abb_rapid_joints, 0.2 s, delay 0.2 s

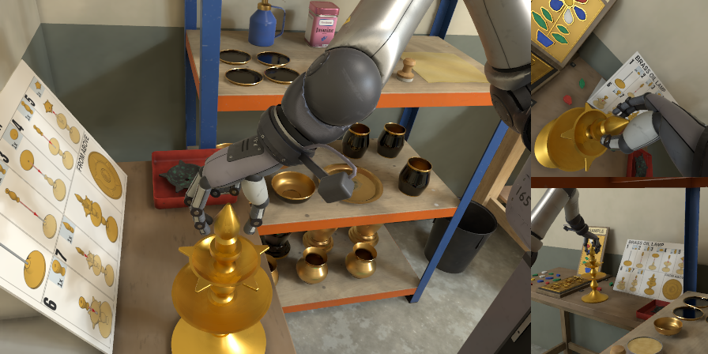R joints 141 4 43 97 -77 -49 85, 532 40 244, -1 -1 -100, 99 -11 0, 36, tips 13 15 105, 20 64 106, 5 63 105, -8 34 50. Torso joints 769. Base. Camera 549 392 578, -12 -79 -60, -99 7 10
MoveAbsJ [141.2,4.3,43.4,96.6,-76.9,-48.9,85.4], vmax, fine, tool0;
g_MoveTo 36.2;
Set_thumb [12.7,14.6,104.7];
Set_index [20.4,63.8,105.8];
Set_middle [5.1,63.1,105.4];
Set_ring [-8.5,34.1,50.4];
Set_torso [768.6];
Set_base [0.0,0.0,0.0];

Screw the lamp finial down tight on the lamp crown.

MoveAbsJ [123.9,26.9,60.4,94.6,-68.5,-40.7,12.8], vmax, fine, tool0;
g_MoveTo 35.1;
Set_thumb [12.9,14.9,104.7];
Set_index [20.4,62.8,105.8];
Set_middle [5.4,62.7,105.7];
Set_ring [-8.5,34.1,55.4];
Set_base [0.0,-0.1,0.0];
